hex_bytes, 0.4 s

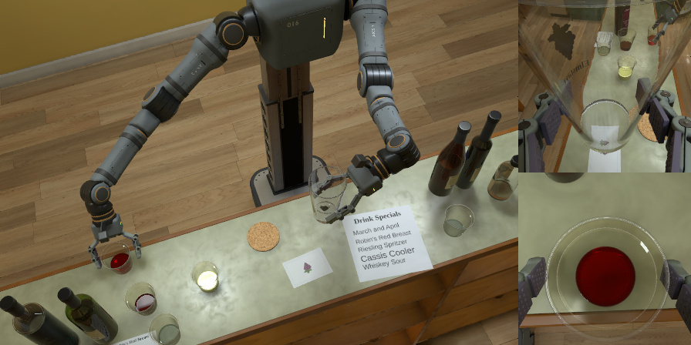R -519 1391 621, 14 81 -57, -97 -1 -25, 106. L 72 1111 629, -84 35 -41, -44 0 90, 70. Camera 2504, -6 83 55, 100 8 0

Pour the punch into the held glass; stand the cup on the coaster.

7FF7F27F380080080000E80080080180080080072D
